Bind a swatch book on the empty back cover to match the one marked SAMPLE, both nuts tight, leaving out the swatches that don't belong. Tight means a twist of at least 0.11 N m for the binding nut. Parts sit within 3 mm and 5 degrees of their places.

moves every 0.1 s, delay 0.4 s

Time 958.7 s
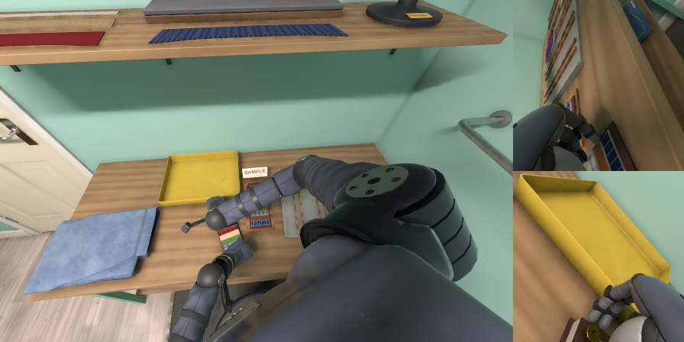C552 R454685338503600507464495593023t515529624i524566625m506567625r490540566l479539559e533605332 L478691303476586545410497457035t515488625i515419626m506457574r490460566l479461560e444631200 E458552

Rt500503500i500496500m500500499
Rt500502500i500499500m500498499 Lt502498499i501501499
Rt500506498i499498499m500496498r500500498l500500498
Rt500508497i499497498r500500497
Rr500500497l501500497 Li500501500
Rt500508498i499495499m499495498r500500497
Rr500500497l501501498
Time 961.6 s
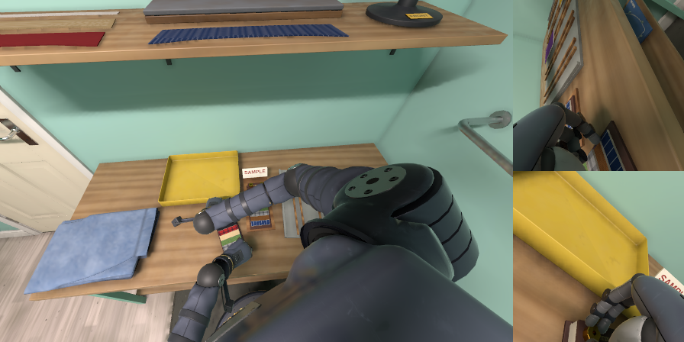C552 R454685338505600506497494600010t513535624i524559625m506561626r490543556l478542551e526609327 L478692303476586545410497457035t515488624i515419625m506457574r490460566l479461560e444631200 E458552

Rt509525490i496487495m499485493 Lt502496500
hold
R498500501 Li500501501
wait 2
R498500500500508500500t510526489
R498500500500515500500t510527488i497486494
R499500500500512500500
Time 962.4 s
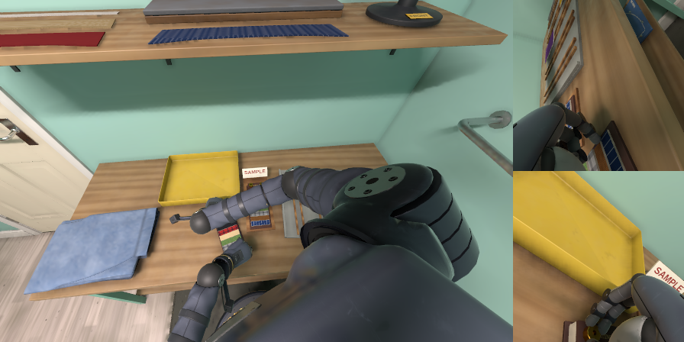C552 R454685338505600505502495600010t513535624i524560625m506560625r490543556l478542551e525610326 L478692303476586545410497457035t515488624i515418626m506457574r490460566l479461560e444631200 E458552

R499500500
Rt513527488
Li500502499
R499500500500502500500 Lt502495500
R499500500500508500500e492500498
